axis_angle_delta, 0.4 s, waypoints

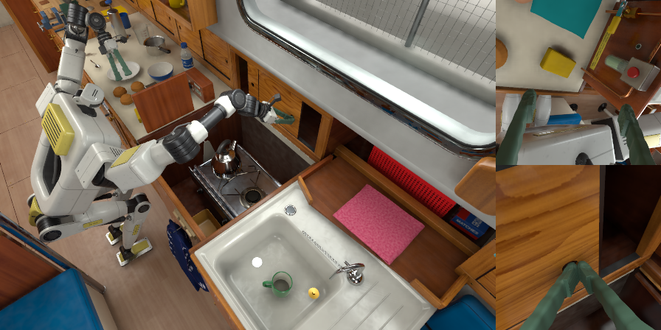R 931 -532 375, 76 -29 -58, -35 -94 0, 0. L 438 141 481, -5 -57 -82, 23 -81 55, 124. Camera 189 -1240 1337, 35 51 -79, 79 -61 -4

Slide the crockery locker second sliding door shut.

right position: 0.4 -5.6 0.1; rotation: -0.06 -0.86 0.51 0.4; gripper: 0.0
left position: 0.0 0.0 0.0
